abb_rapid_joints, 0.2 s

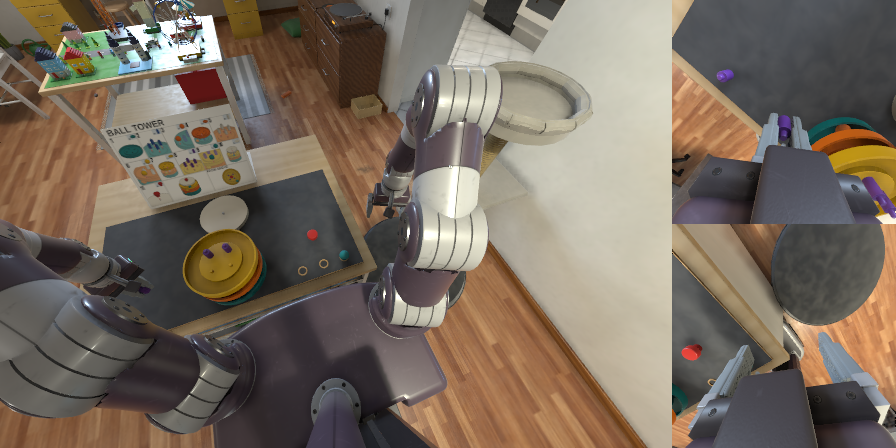R joints 24 15 26 115 0 23 0, 345 -316 922, 0 0 -100, -41 -91 0, 94. L joints 38 23 31 97 0 30 1, 359 419 905, 0 1 -100, 62 -78 0, 19. Torso joints 709. Base. Camera 5 -23 1569, 48 -17 -86, -34 -94 0
T_ROB_R: MoveAbsJ [24.1,15.2,26.5,115.3,-0.2,23.0,0.1], vmax, fine, tool0;
T_ROB_R: g_MoveTo 94.0;
T_ROB_L: MoveAbsJ [37.5,22.6,30.8,96.5,-0.3,29.6,1.4], vmax, fine, tool0;
T_ROB_L: g_MoveTo 18.8;
Set_torso [709.3];
Set_base [0.0,0.0,0.0];

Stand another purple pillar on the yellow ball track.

T_ROB_R: MoveAbsJ [24.1,15.2,26.5,115.3,0.0,23.0,-0.1], vmax, fine, tool0;
T_ROB_L: MoveAbsJ [31.2,15.4,32.1,103.7,0.2,28.6,0.4], vmax, fine, tool0;
T_ROB_L: g_MoveTo 0.0;
Set_base [0.1,-0.1,0.0];
